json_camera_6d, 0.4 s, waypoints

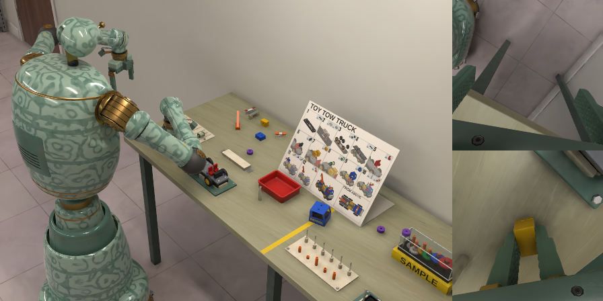R -208 1 2376, 1 81 58, 4 58 -81, 19. L -455 -300 2577, 0 81 58, 50 -50 70, 110. Base. Camera 1410, 0 -81 -58
{"right": {"position": [-0.208, 0.001, 2.376], "rotation": [0.999, -0.030, 0.026, 0.039, 0.580, -0.814], "gripper": 0.019}, "left": {"position": [-0.455, -0.300, 2.577], "rotation": [-0.865, -0.293, 0.407, 0.501, -0.505, 0.703], "gripper": 0.110}, "base": [0.000, 0.000, 0.000]}

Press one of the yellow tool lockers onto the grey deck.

{"right": {"position": [-0.193, -0.036, 2.334], "rotation": [0.985, 0.094, -0.146, -0.173, 0.574, -0.800], "gripper": 0.000}, "left": {"position": [-0.454, -0.300, 2.577], "rotation": [-0.865, -0.293, 0.407, 0.501, -0.505, 0.703], "gripper": 0.110}, "base": [-0.001, 0.001, -0.001]}
